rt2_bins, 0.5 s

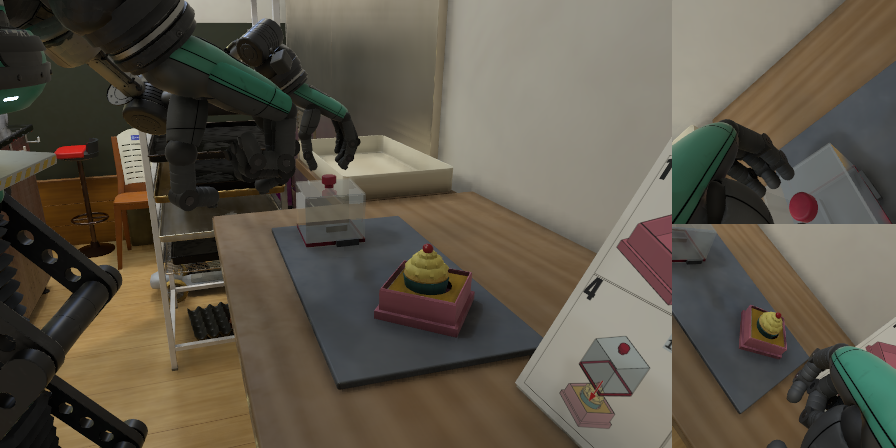R 388 -235 217, 2 2 -100, 80 59 3, 20, tips 17 22 107, 17 72 107, 7 43 74, -10 40 66, -21 39 59. L 481 217 147, 0 0 -100, -99 -17 0, 38, tips 15 -20 124, 21 -73 125, 4 -74 126, -12 -72 122, -28 -74 109. Base. Camera 444 -629 341, 6 94 -34, 100 -6 -1

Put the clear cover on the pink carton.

0 128 128 128 128 128 128 201 128 128 128 128 128 128 128 128 128 128 128 128 128 128 128 128 127 109 128 128 128 166 127 128 128 128 129 128 128 131 127 128 128 128 128 128 128 128 128 128
